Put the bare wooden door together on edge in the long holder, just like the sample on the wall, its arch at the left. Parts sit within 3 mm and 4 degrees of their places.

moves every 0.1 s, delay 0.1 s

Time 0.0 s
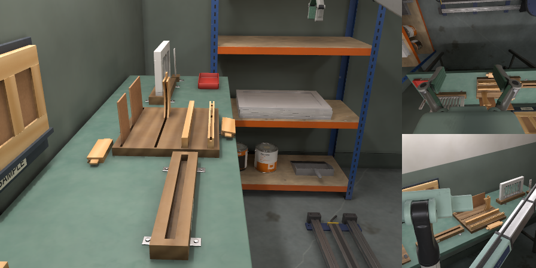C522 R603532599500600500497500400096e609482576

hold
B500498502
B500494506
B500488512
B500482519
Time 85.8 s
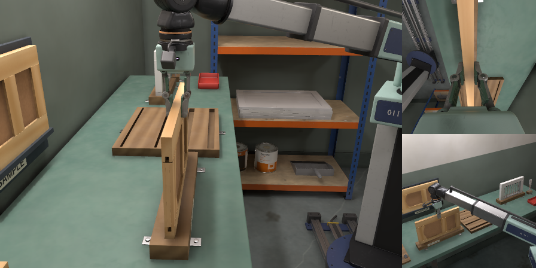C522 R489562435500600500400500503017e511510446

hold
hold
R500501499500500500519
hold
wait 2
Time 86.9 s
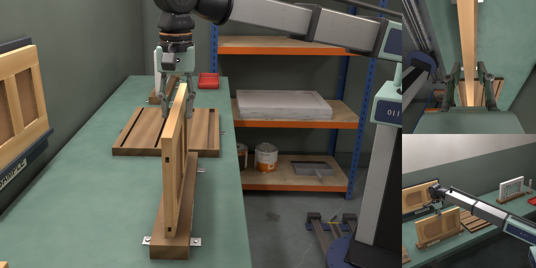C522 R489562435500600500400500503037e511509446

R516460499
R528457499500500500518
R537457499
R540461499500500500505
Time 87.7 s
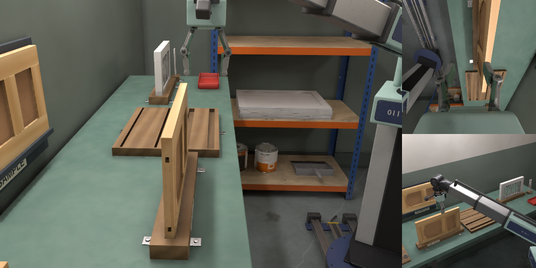C522 R506540435499600500400499503060e527490446

hold
hold
hold
hold
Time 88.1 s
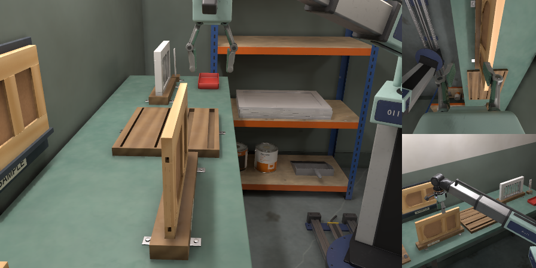C522 R507539435500600500400500503060e527490446

hold
hold
hold
hold
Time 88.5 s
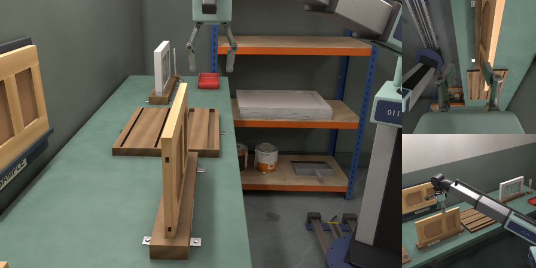C522 R507539435500600500400500503060e527490446

hold
hold
hold
hold
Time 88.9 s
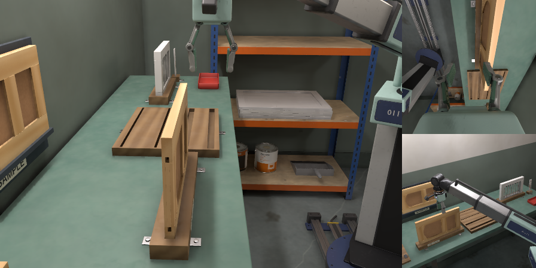C522 R507539435500600500400500503060e527490446

done
